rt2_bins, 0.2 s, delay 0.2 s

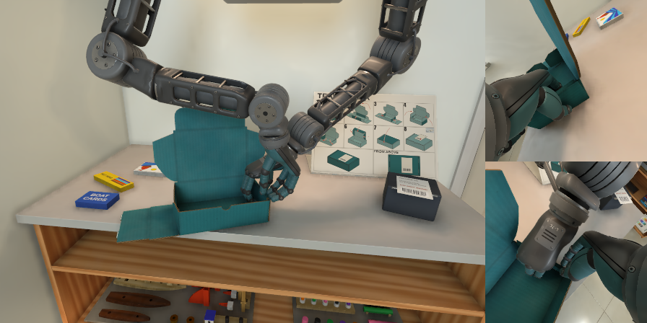R 131 -4 77, 4 -40 -92, -42 83 -37, 4, tips 15 39 124, 20 58 126, 4 58 127, -12 57 122. L 66 -33 22, 2 -6 -100, -37 93 -6, 4, tips 15 -41 122, 20 -59 125, 4 -60 125, -12 -60 120. Base. Camera 738 14 387, -92 -12 -36, -14 99 2

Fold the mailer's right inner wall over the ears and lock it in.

0 128 128 128 128 128 128 255 128 128 129 129 124 128 128 123 127 128 125 128 128 128 128 128 128 128 254 128 128 128 128 128 128 128 128 128 128 128 128 128 128 128
